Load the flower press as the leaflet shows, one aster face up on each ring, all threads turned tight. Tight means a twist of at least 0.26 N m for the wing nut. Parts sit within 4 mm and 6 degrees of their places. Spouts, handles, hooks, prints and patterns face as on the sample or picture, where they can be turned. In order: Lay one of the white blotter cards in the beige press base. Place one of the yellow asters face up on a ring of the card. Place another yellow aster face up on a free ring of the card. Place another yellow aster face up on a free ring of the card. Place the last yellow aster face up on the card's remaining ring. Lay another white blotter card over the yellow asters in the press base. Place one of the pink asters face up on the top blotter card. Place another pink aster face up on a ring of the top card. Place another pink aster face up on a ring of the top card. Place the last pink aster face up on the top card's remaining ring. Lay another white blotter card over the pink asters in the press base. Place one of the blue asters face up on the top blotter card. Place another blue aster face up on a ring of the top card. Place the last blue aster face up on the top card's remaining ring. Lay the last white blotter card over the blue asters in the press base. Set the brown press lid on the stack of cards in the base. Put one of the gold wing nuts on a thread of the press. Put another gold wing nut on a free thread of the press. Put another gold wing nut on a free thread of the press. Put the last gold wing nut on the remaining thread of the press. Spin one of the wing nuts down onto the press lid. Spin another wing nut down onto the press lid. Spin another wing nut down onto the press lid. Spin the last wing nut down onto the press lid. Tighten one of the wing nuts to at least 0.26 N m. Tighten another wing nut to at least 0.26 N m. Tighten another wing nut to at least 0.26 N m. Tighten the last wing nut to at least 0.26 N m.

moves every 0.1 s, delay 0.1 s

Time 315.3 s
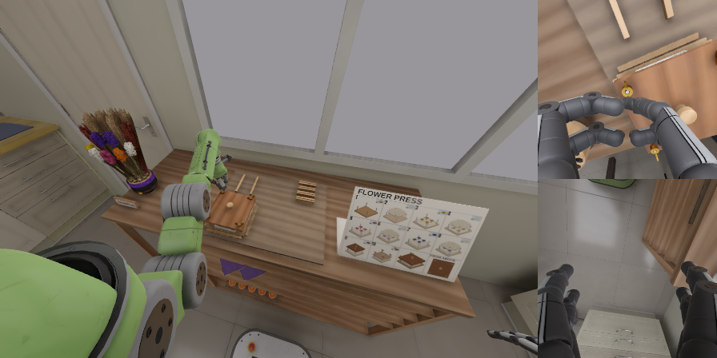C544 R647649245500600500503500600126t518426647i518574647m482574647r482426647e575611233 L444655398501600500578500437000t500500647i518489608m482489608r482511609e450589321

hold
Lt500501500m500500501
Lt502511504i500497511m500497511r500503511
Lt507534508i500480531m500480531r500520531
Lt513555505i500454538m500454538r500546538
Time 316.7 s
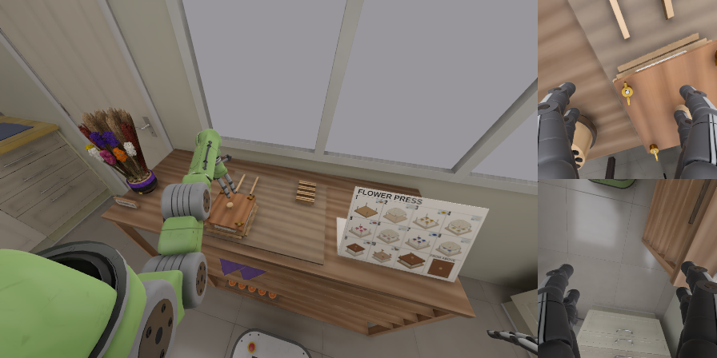C544 R647649245500600500503500600126t518426647i518574647m482574647r482426647e575611233 L444655398500600500578500437123t518570647i518431647m482430647r482570647e450589321

Lt500493499i500511499m500510499r500490499
Lt500495500i500511500m500510500r500489500
L500499499t500495500i500512500m500512500r500488500
Lt500494500i500513500m500512500r500488500
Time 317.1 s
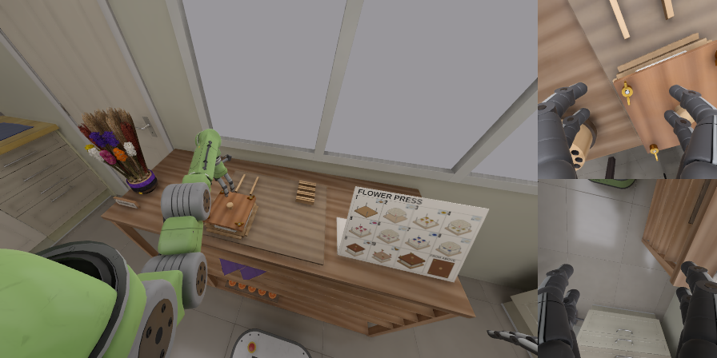C544 R647649245500600500503500600126t518426647i518574647m482574647r482426647e575611233 L444655398500600500578500437097t518558647i518445646m482443647r482557647e450589321

Lt500493500i500512500m500511500r500488500
Lt500492500i500512500m500512500r500488500
Lt500492500i500512500m500512500r500488500
Lt500491500i500512500m500512500r500488500
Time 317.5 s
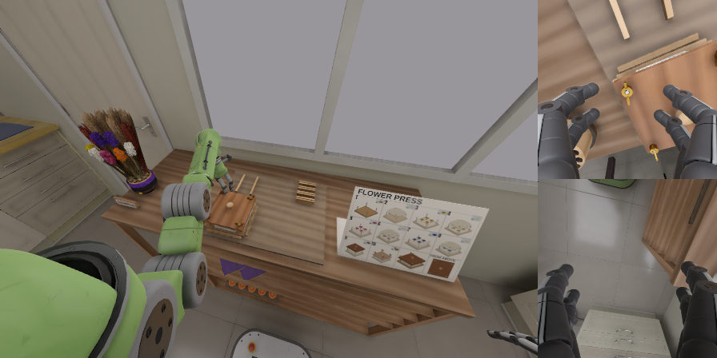C544 R647649245500600500503500600126t518426647i518574647m482574647r482426647e575611233 L444655398500600500578500437075t518550647i518459647m482457647r482543647e450588321

Lt500491500i500512500m500512500r500488500
Lt500491500i500512500m500512500r500488500
Lt500488500i500512500m500512500r500488500
Lt500488500i500511500m500512500r500488500
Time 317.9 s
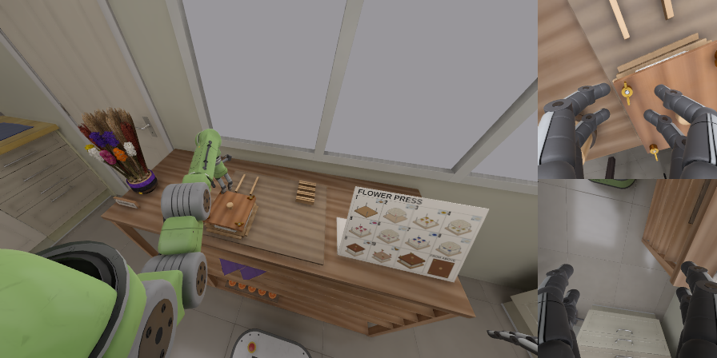C544 R647649245500600500503500600126t518426647i518574647m482574647r482426647e575611233 L444655398500600500578500437050t518539647i518473647m482471647r482529647e450588321

Lt500488500i500505500m500505500r500495500
Lt500488500i500504500m500506500r500494500
Lt500491500i500501500m500501500r500499500
Lt500492497i500515495m500515495r500485495
